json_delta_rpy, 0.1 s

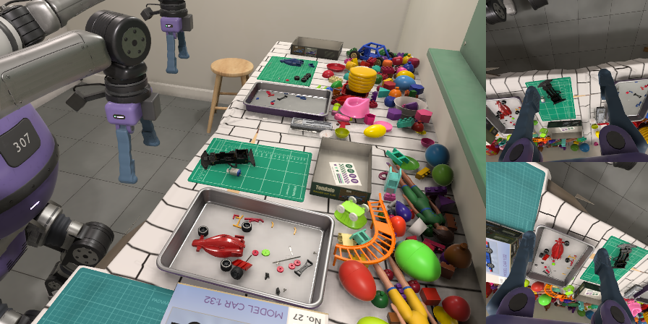R 514 -126 209, 0 0 -100, 0 100 0, 100. L 463 296 231, 0 0 -100, 0 100 0, 100. Camera 757 -616 573, -10 81 -58, 99 13 2

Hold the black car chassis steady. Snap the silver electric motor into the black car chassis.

{"right": {"position": {"x": -0.5, "y": 0.2, "z": -9.0}}, "left": {"position": {"x": -0.2, "y": -0.1, "z": -8.8}}}
